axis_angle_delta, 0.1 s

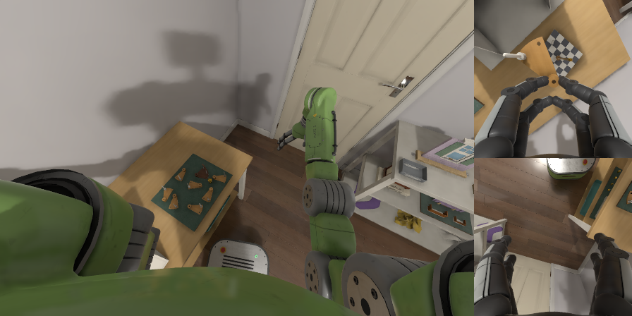R 568 -178 276, 0 0 -100, 0 100 0, 126, tips 18 -74 147, 18 74 147, -18 74 147, -18 -74 147. L -3 706 234, -13 1 -99, -46 88 7, 11, tips 18 14 146, 18 -13 146, -18 -5 145, -18 5 145. Base. Camera 101 14 866, 53 9 -85, 17 -99 0

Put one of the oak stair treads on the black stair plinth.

right position: 0.0 0.0 0.0; rotation: 0.31 -0.94 -0.10 0.1
left position: -1.4 0.6 -0.2; rotation: -0.68 0.50 0.54 0.9; gripper: 0.0; thumb: 0.0 -1.8 -0.9; index: 0.0 2.7 -1.4; middle: 0.0 2.3 -1.4; ring: 0.0 -2.3 -1.4
base: 0.0 0.0 0.0
